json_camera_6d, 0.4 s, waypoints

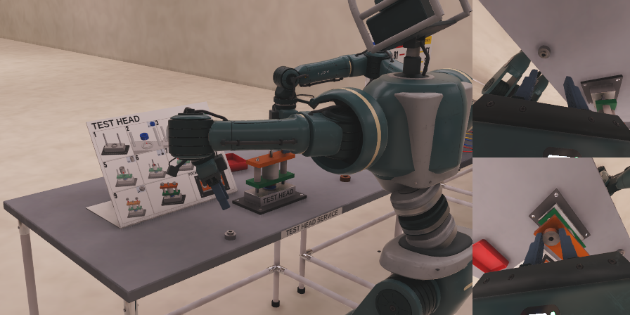R 143 -31 1687, -1 96 30, 24 29 -93, 29. L -31 109 1443, 41 86 30, -6 -30 95, 50. Base. Camera 628, 0 -95 -30
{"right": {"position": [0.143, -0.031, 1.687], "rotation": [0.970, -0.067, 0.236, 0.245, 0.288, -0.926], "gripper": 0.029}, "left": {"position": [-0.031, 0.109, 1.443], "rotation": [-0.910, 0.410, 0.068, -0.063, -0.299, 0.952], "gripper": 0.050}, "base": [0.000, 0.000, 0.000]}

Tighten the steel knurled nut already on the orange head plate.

{"right": {"position": [0.143, -0.031, 1.687], "rotation": [0.758, 0.199, -0.622, -0.653, 0.222, -0.724], "gripper": 0.000}, "left": {"position": [-0.024, 0.139, 1.439], "rotation": [-0.815, 0.569, 0.109, -0.077, -0.293, 0.953], "gripper": 0.050}, "base": [0.000, 0.000, 0.000]}
